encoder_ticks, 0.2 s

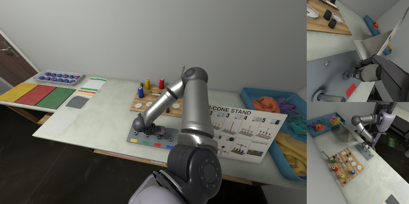R joints 123 58 24 136 86 88 15, 266 -265 63, 1 0 -100, -58 -82 -1, 0, tips 12 36 105, 20 44 105, 5 43 104, -9 35 51. Torso joints 766. Base. Head -45 49. Camera 105 -56 656, 46 -47 -75, -71 -70 0
3447,2702,2325,3592,3023,3046,2217,0,12,36,105,20,44,105,5,43,104,-9,35,51,766,0,0,2048,1532,2602

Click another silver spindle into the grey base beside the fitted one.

3451,2700,2330,3592,3032,3049,2215,0,13,41,103,20,43,104,5,43,104,-8,35,51,765,0,0,2048,1533,2601
